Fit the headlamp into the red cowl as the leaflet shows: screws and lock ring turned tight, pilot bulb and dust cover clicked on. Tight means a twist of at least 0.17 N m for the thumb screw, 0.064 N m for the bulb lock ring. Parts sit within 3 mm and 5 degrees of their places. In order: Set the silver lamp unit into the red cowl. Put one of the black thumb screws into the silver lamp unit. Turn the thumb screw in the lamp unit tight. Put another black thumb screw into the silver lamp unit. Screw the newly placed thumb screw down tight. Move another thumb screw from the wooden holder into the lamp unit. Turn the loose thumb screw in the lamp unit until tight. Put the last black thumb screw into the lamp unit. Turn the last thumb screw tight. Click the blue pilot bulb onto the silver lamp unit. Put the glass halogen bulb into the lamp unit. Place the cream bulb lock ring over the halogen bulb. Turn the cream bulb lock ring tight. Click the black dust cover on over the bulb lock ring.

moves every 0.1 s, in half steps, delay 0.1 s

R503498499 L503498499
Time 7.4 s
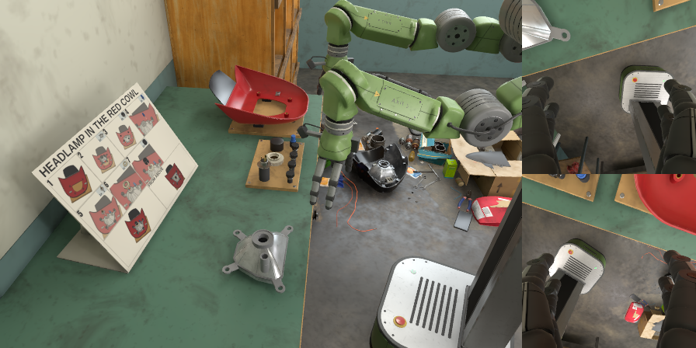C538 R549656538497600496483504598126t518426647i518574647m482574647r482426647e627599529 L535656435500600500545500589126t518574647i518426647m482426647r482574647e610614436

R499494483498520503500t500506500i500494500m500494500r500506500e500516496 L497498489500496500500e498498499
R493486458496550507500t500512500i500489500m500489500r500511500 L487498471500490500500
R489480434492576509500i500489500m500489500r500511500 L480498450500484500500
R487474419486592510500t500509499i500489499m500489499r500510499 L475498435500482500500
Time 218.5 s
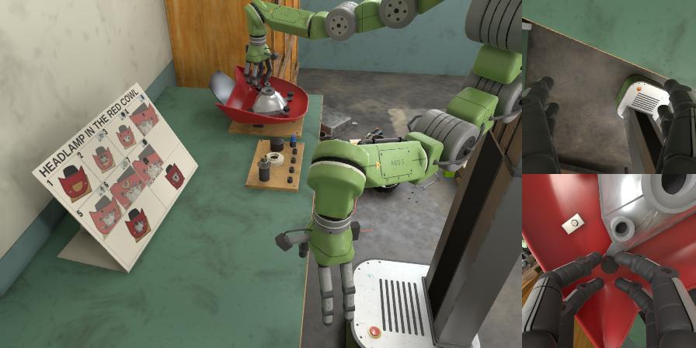C538 R491668601500600499444499417014t518485647i518515646m482515646r482485647e558602562 L522655364500600500481500598126t518574647i518426647m482426647r482574647e581611410

R501500503502378501500
R499498502500376500500
R500496500500376500500
R501496498502378501500
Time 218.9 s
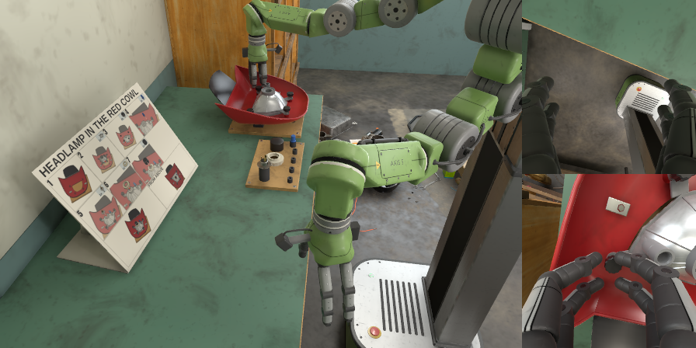C538 R490669601500600499528499404014t518485647i518515646m482515646r482485647e557599563 L521655364500600500481500598126t518574647i518426647m482426647r482574647e581611410

R501498498502378501500
R502500497502376501500
R502498497500376500500
R506500494500378500500
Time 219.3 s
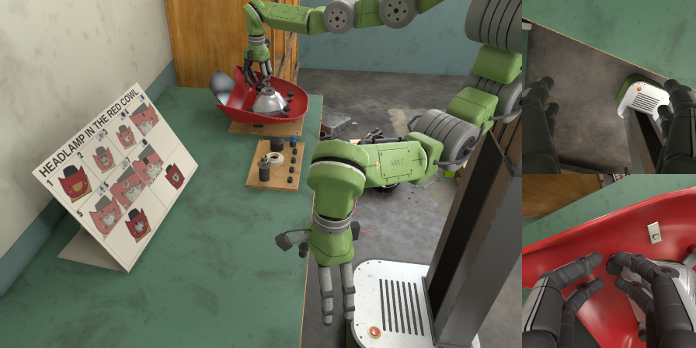C538 R490669601499600500592500460014t518485647i518515646m482515646r482485647e557597563 L521655364500600500481500598126t518574647i518426647m482426647r482574647e581611410

R505496496502378501500
R509502494502376501500
R509508494500376500500
R508516495500404500500t500505500i500496500m500496500r500505500
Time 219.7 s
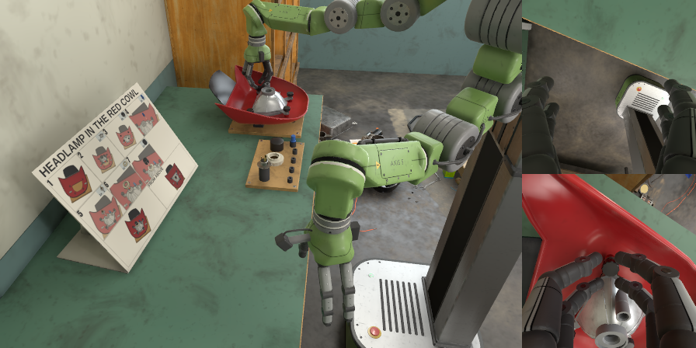C538 R491669600500600500589500545014t518485647i518515646m482515646r482485647e558596562 L521655364500600500481500598126t518574647i518426647m482426647r482574647e581611410

R507518497500450500500
R503514499t500505500i500495500m500495500r500506500
Rt500505500i500495500m500495500r500506500
R503500499t500505500i500495500m500495500r500506500
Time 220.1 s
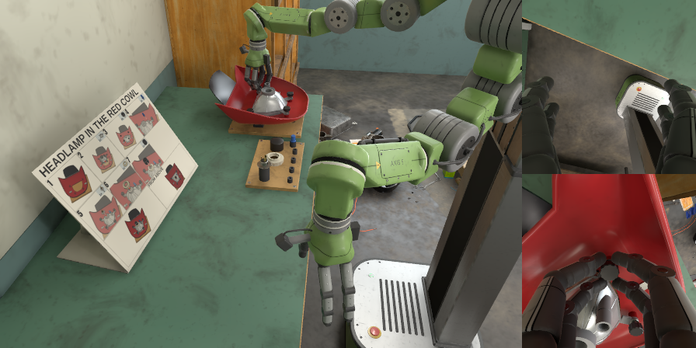C538 R491673600500600500570500572005t518490647i518511646m482511646r482490647e557596562 L521655364500600500481500598126t518574647i518426647m482426647r482574647e581611410

Rt500505500i500495500m500495500
Rt500501499i500499499m500499499r500502499
Rt500519489i500473484m500473484r500528483
R503498499500508500500t500532477i500457466m500457466r500544464
R500498500500548500500t500534476i500455463m500455463r500545461
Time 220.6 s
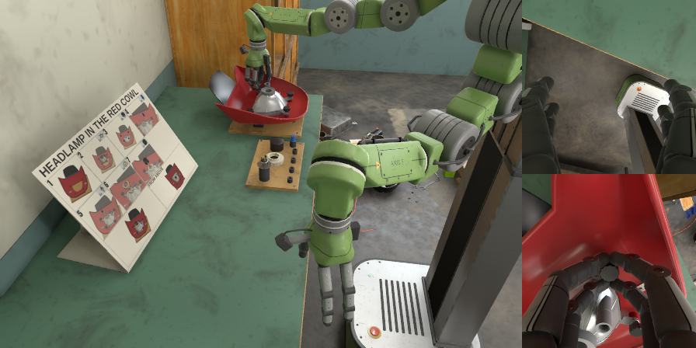C538 R491673600500600500570500571000t518495646i518507646m482507646r482495646e557596562 L522655364500600500481500598126t518574647i518426647m482426647r482574647e581611410

R498498503499592502500t500532477
R498496503499616502500t500533474i500455460m500455460r500546458
R497496505500620500500t500536470i500451453m500451453r500549451
R496498507500622500500t500539466i500449446m500449446r500551444
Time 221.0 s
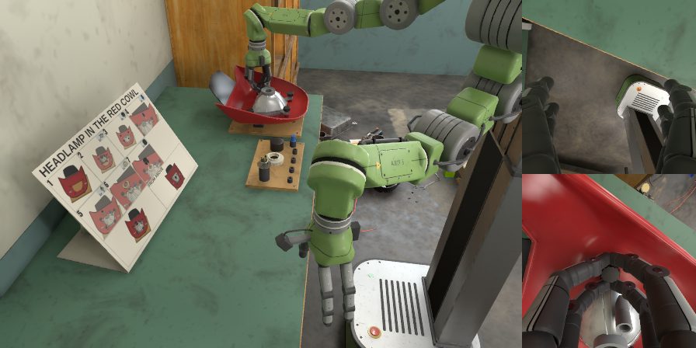C538 R491673600499600499597501525000t519497645i518505645m482506645r482497646e557597562 L522655364500600500481500598126t518574647i518426647m482426647r482574647e581611410

R497498508500622500500t500540463i500448442m500448442r500552440
R500498507500622500500
R504498505500620500500t500540464
R503496502500620500500
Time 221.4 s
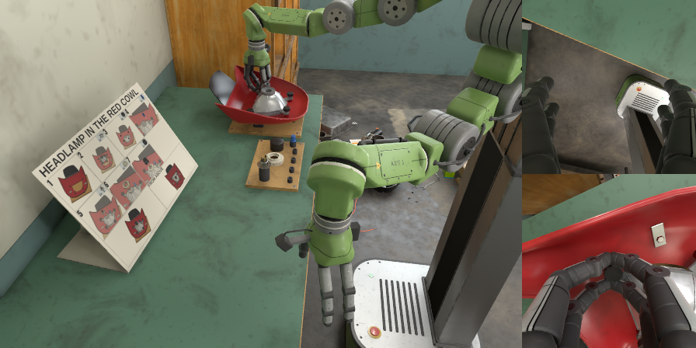C538 R490673601500600499582500443000t519498644i518506645m482506645r482497645e556597563 L521655364500600500481500598126t518574647i518426647m482426647r482574647e581611410

R504498500500622500500m500448443
R506498499500622500500
R505498496500614500500
R503498495500574500500t499537467i500449446m500450447r500550444
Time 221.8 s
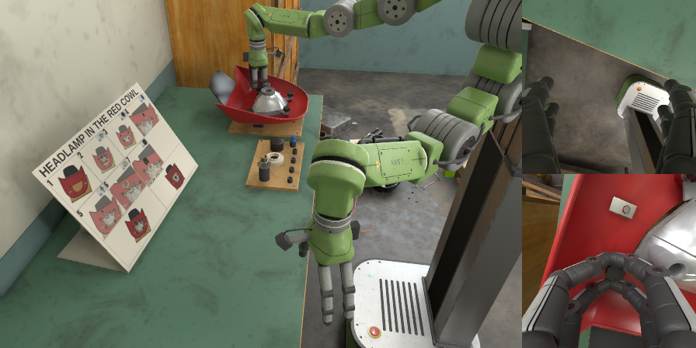C538 R491673602500600500510500400000t519497644i518506645m482505645r482497645e557600563 L522655364500600500481500598126t518574647i518426647m482426647r482574647e581611410

Rt499533473i500453456m500454456r500546454
R499498497499504502500t500528478i500459465m500459465r500541463
Rt500531475i500456460m500456460r500544458
Rt500539464i500449443m500449443r500550440
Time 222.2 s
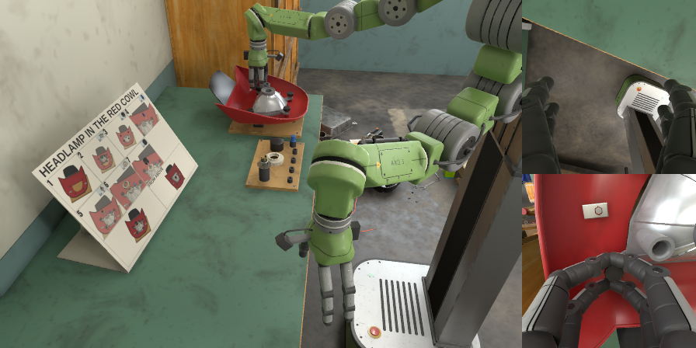C538 R491673601500600500477500403000t518497644i518506645m482505645r482497645e558601563 L522655364500600500481500598126t518574647i518426647m482426647r482574647e581611410

Rt500539465i500449444m500449444r500550441
Rt500528477i500458463m500458463r500541461
Rt500503495i500488491m500488491r500511490
Rt500482502i500515501m500515501r500483501
Rt500482503i500518502m500518502r500481502
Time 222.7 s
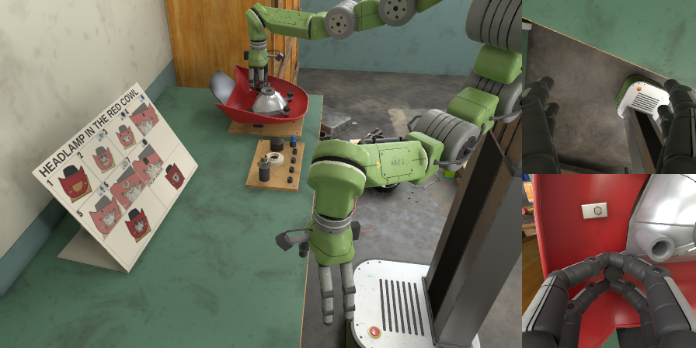C538 R491673601499600500477500403000t519495644i518505644m482505645r482496645e558601563 L522655364500600500481500598126t518574647i518426647m482426647r482574647e581611410

Ri500519503
Ri500516503
Ri500507501r500496500
R501498498500496500500i500502501
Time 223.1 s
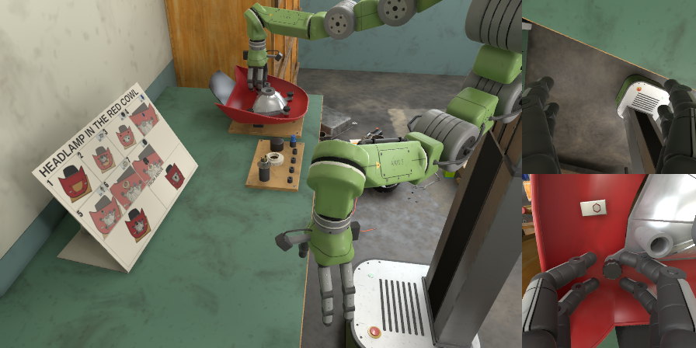C538 R490673601499600500477500403028t519478647i518522646m482522646r482478647e557601563 L521655364500600500481500598126t518574647i518426647m482426647r482574647e581611410

R488496493500470500500i500499500
R475496487500446500500t500503500i500498500m500498500r500503500
R479496489500456500500t500509500i500492500m500492500r500509500e474460500
Rt500505500i500488500m500489500r500511500e488486500
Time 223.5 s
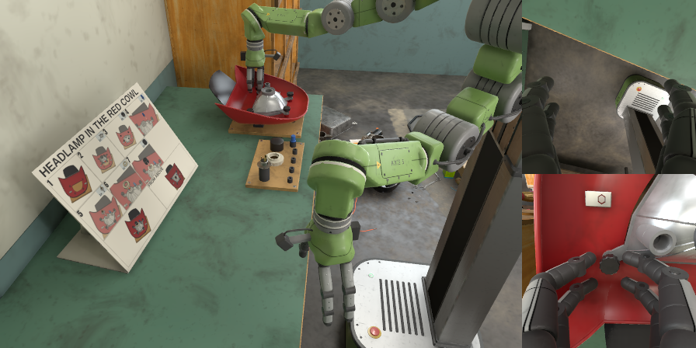C538 R488673600500600500497499400030t519478647i518524647m482523646r482477647e554596563 L522655364500600500481500598126t518574647i518426647m482426647r482574647e581611410

Rt500501500i500490500m500495500r500505500
R506496499i500500499m500495500r500505500
Rt500522491i500474487m500477488r500524488
Rt500539477i500453466m500456467r500545467
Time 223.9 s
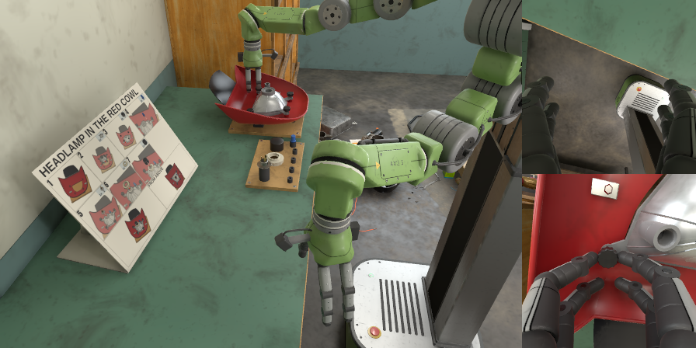C538 R486673599500600499504499400022t519480647i518518648m482514647r482486647e553594563 L521655364500600500481500598126t518574647i518426647m482426647r482574647e581611410

Rt500548463i500443445m500450448r500550447
R503496499500506500500t500546465i500444447m500455455r500545454
R505496503500536500500i500443446
R505494508500568500500
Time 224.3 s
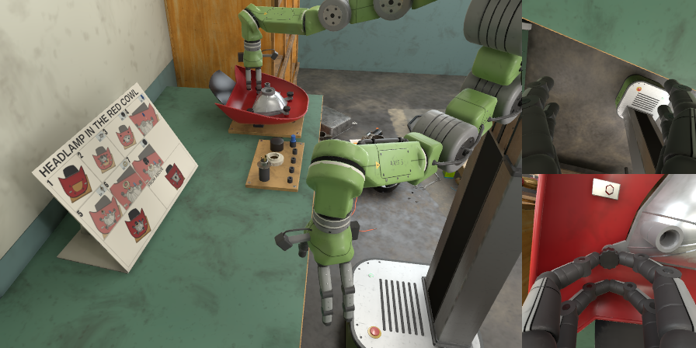C538 R486673600500600499503499400017t519485646i518517646m482505641r482496641e553594563 L521655364500600500481500598126t518574647i518426647m482426647r482574647e581611410

R508496510500584500500
R508496510500588500500
R511494509500590500500
R512494507500590500500
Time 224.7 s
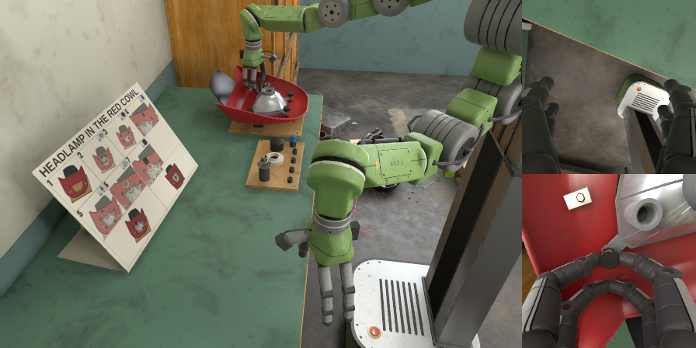C538 R487673602500600499451499413016t519484646i518517646m482505641r482496642e553592565 L521655364500600500481500598126t518574647i518426647m482426647r482574647e581611410

R513496506500588500500
R514494504500588500500
R517494503500588500500
R516494501500584500500
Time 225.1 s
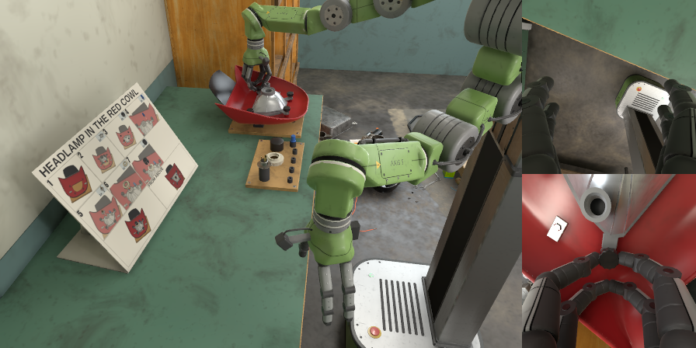C538 R489673604499600500409499459017t519484646i518517646m482505641r482496642e555596565 L522655364500600500481500598126t518574647i518426647m482426647r482574647e581611410

R510494499500554500500
R506494499500522500500
hold
hold
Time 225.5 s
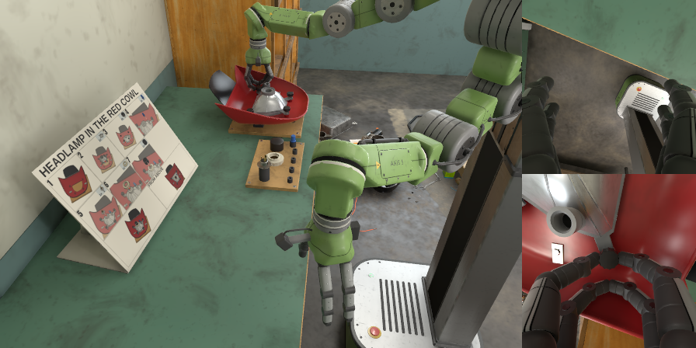C538 R491673605499600500400499497017t519484646i518517646m482505641r482496642e557600565 L522655364500600500481500598126t518574647i518426647m482426647r482574647e581611410

R507494497500530500500
R512494496500564500500
R515494495500580500500
R513494494500576500500
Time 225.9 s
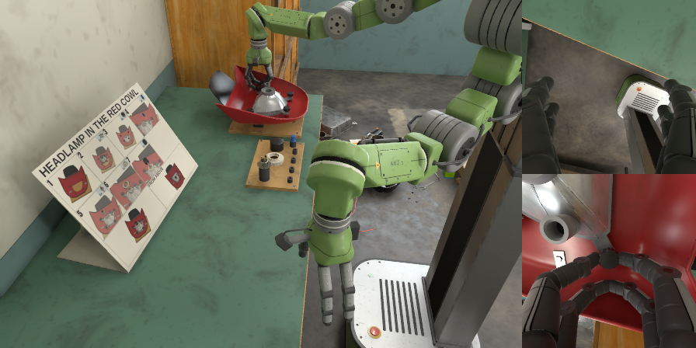C538 R492673604500600500402500519017t519484646i518517646m482505641r482496642e558602564 L521655364500600500481500598126t518574647i518426647m482426647r482574647e581611410

R509494494499548502500
R505494496499520502500
hold
hold
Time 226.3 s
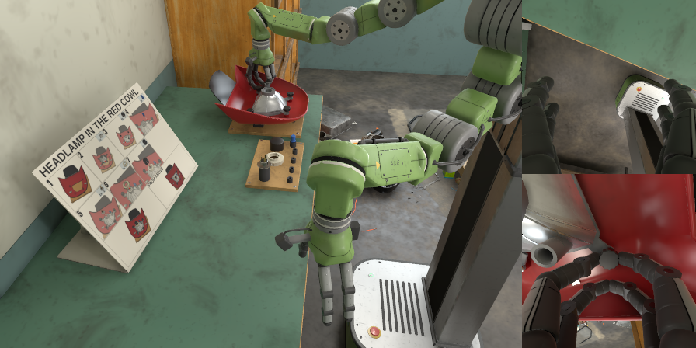C538 R494673604499600500415499552017t518484646i518517646m482505641r482496642e560606563 L521655364500600500481500598126t518574647i518426647m482426647r482574647e581611410

R501494498t500537477i500451463m500463470r500538469
Rt500514494i500480492m500485492r500515492
Rt500499500i500500501m500500501r500500501
Rt500499500i500501500m500501500r500499500
Rt500499499i500502499m500501499r500499499
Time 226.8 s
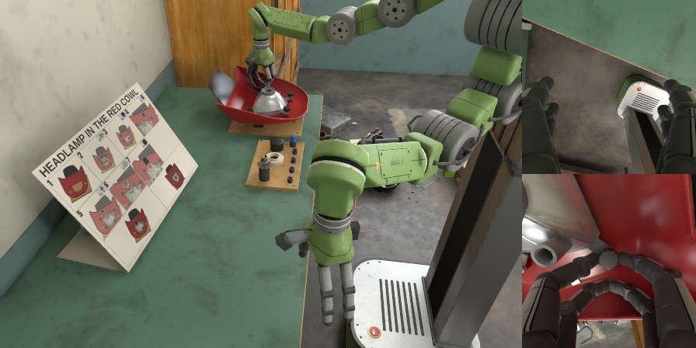C538 R493673604499600500415499553019t518482646i518517646m482506642r482495643e560605563 L522655364500600500481500598126t518574647i518426647m482426647r482574647e581611410

Rt500499499i500502499m500501499r500499499
Rt500498499i500503499m500502499r500498499
Ri500502500
R503498499500492500500i500501500m500501500r500499500
R496488502500452500500t500500501i500500501m500507503r500492503
